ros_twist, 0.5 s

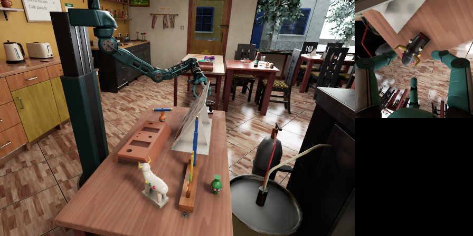R 663 106 122, 34 -21 -92, -16 95 -28, 87, tips 0 -52 153, 44 26 152, -44 26 152. Base. Camera 544 -1166 558, -4 90 -44, 100 6 3

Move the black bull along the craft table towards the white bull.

twist: {linear: {x: 0.029, y: -0.009, z: -0.093}, angular: {x: 0.00, y: 0.00, z: 0.00}}
gripper: {position: 0.087}
thumb: {thumb_x: 0.000, thumb_y: 0.000, thumb_z: 0.000}
index: {index_x: 0.000, index_y: 0.000, index_z: 0.000}
middle: {middle_x: 0.000, middle_y: 0.000, middle_z: 0.000}
cmd_vel: {linear: {x: 0.000, y: 0.000}, angular: {z: 0.000}}
